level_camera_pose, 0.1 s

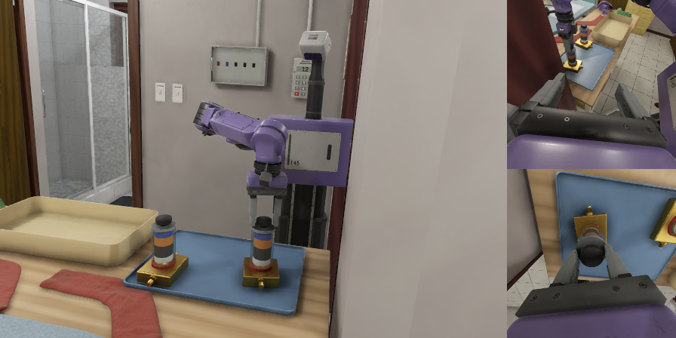R 46 350 890, 0 100 0, -100 0 -9, 48. L 345 182 1083, -85 49 -20, -18 9 98, 94. Base. Camera 521, 1 24 97, 100 -5 0
R512588472500600500400500491048 L586546521415549480482509598094 B500500500

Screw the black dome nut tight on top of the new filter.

R512588472500600500421500439048
